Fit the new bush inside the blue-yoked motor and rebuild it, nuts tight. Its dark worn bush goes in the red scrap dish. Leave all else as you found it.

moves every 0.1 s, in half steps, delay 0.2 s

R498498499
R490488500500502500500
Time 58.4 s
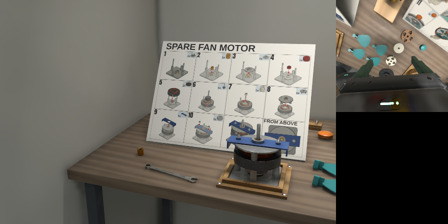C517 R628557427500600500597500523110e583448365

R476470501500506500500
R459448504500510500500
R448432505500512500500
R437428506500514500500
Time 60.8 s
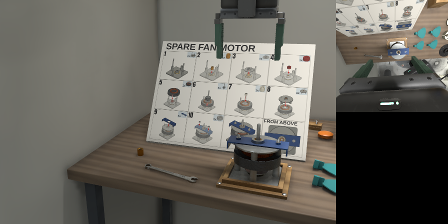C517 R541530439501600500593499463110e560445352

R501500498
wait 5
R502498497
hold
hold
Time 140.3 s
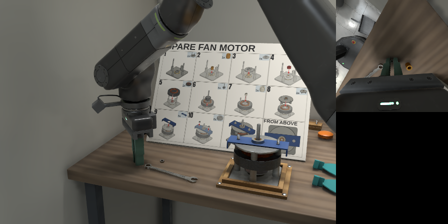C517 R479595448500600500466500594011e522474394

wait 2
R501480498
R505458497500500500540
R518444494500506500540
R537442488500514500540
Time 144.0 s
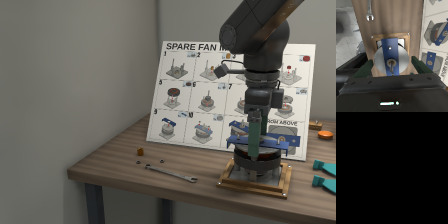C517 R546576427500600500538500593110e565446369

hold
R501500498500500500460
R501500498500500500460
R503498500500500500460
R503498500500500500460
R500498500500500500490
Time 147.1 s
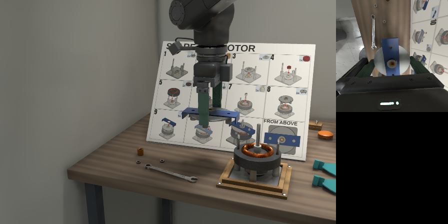C517 R520566444501600500538500593099e554452379

R496588502
R501570498
R504546498
R504528498
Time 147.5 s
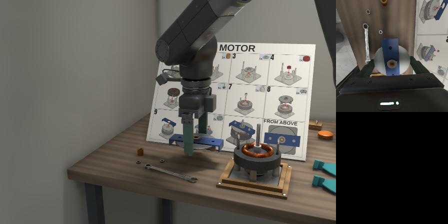C517 R514585448501600500538500593099e543460390

hold
R501502498500500500511
hold
hold
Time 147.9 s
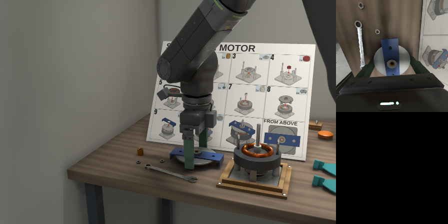C517 R515592448500600500538500593099e540463394

hold
hold
hold
hold
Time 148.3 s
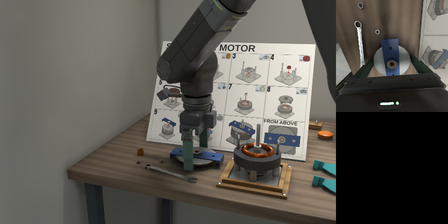C517 R514593448500600500538500593110e540463394

hold
R501478498
R501458498
R505444497
R512440491500500500460
R530438478500500500460
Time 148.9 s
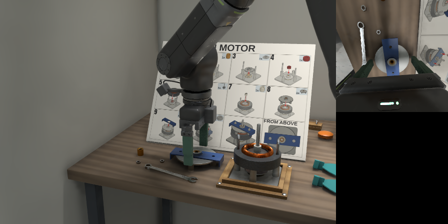C517 R515588448500600500538500593110e542461392

R551438464500500500460
R566442455
R568446452500500500460
R569448450500500500460
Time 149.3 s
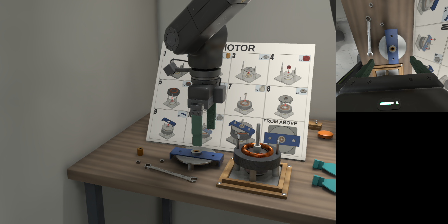C517 R521575444500600500538500593091e551454383

R571448452498500499473
R567454453
R561466459
R543488471500500500500
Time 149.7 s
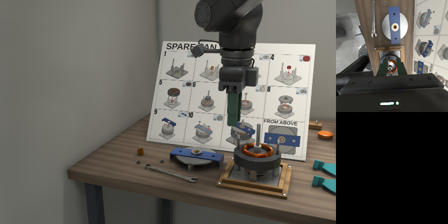C517 R536564434500600500538500593024e565446368

R526506483
R512508491
hold
hold
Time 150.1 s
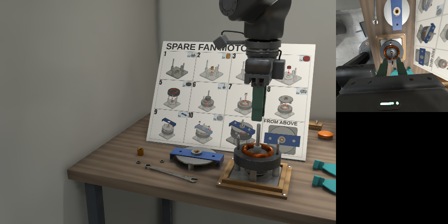C517 R546560427500600500538500593024e572444360

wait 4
R501514498
R501530498
R501534498
R500530500
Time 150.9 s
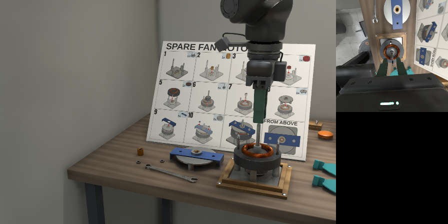C517 R546561427500600500538500593024e571444360

R500524500
R501516498
hold
hold
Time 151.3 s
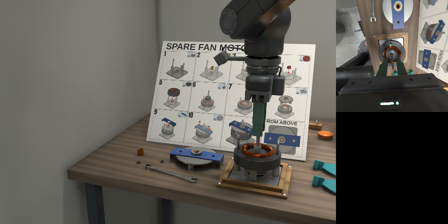C517 R546569427500600500538500593024e568445365

R503498500500500500476
hold
hold
hold
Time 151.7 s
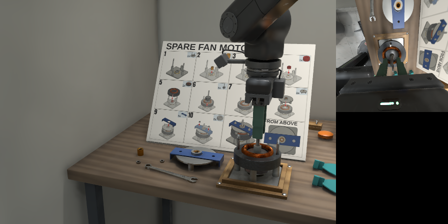C517 R546569427500600500538500593024e568445365

hold
R500500500
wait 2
R501478498
R501456498
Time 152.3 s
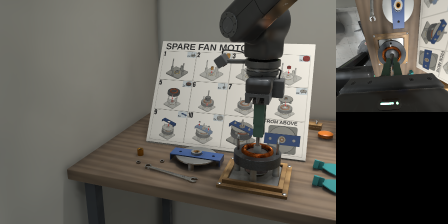C517 R546569427500600500538500593007e568445365

R501440498
R500436500
R500434500
R498436503
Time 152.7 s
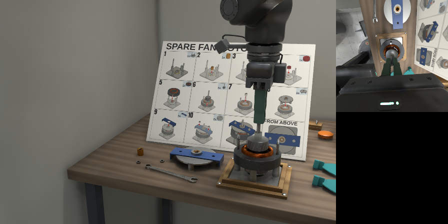C517 R546560427500600500538500593007e571444360

R486442512
R467456522
R446486536
R431514550
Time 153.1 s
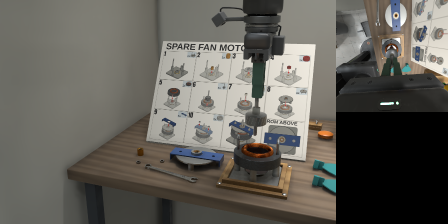C517 R544547429500600500538500593007e575443354

R423530556
R420534557
R425540553
R434546545
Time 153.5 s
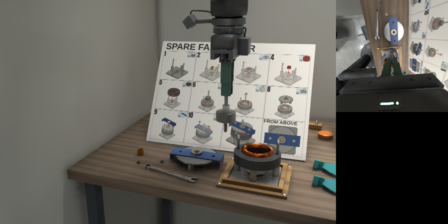C517 R528551439501600500538500593007e566446366

R457548529
R479542514
R495522503
R500504500
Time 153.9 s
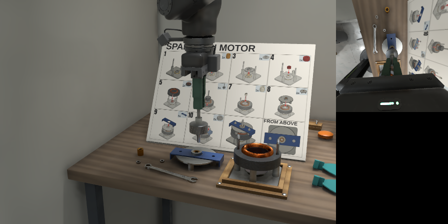C517 R515561448500600500538500593007e553452379

hold
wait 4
R501498498
R502500497
R504502498
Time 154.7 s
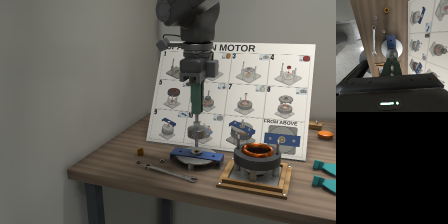C517 R515563448500600500538500593007e552453380

R503504500
R501506498
R501508498
R501508498
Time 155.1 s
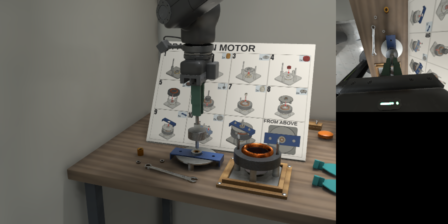C517 R515564448500600500538500593007e551453381

R501506498
R501506498
R501506498
R501506498
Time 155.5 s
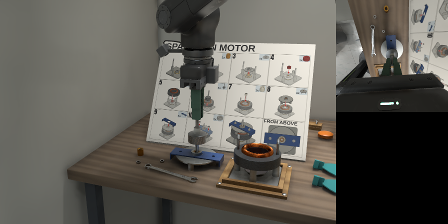C517 R515567448500600500538500593007e551454382

R501506498
R501508498
R501508498
R501508498
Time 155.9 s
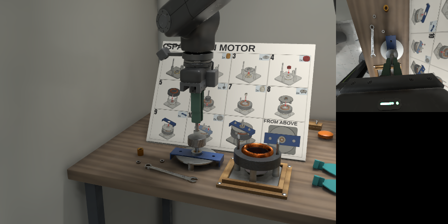C517 R515568448500600500538500593007e550454383

R502506497
R502506497
R503506500
R503508500
